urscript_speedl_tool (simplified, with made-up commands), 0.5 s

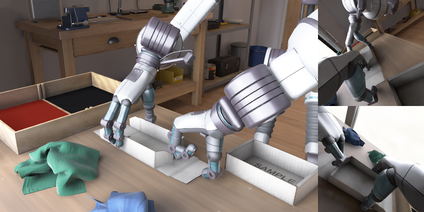R -62 368 730, -1 100 1, -68 0 -73, 98, tips 20 -4 154, 30 115 155, 6 115 155. L 72 387 602, -10 99 9, 71 13 -69, 38, tips 23 -17 142, 23 -96 142, 8 -54 93. Camera 401, 0 38 93, 100 0 0

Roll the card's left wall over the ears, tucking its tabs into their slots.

right: speedl(in_tool([0.001, 0.000, 0.000, 0.00, 0.00, 0.00]), a=5)
right: rq_move(77)
right: set_thumb([0.000, 0.000, 0.000])
right: set_index([0.000, 0.000, 0.000])
right: set_middle([0.000, 0.000, 0.000])
left: speedl(in_tool([0.000, -0.013, -0.012, 0.00, 0.00, 0.00]), a=5)
left: rq_move(173)
left: set_thumb([-0.001, -0.003, -0.003])
left: set_index([-0.001, -0.003, 0.000])
left: set_middle([0.000, 0.000, 0.000])
